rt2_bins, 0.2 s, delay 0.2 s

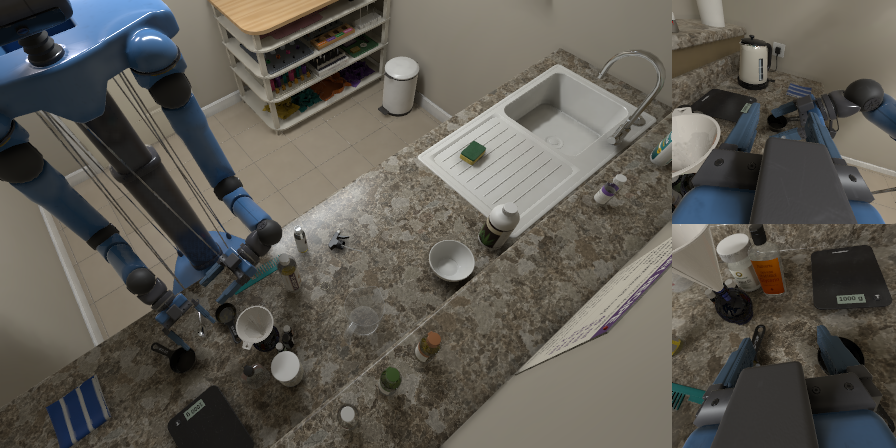R 588 -104 109, 79 20 -57, 24 -97 -1, 90. L 568 4 240, 16 -97 -18, -99 -17 0, 66. Base. Camera 1103 79 1215, -43 28 -86, 61 79 -4

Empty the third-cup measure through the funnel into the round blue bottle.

0 103 152 118 126 132 110 11 128 128 128 128 128 128 75 128 128 128
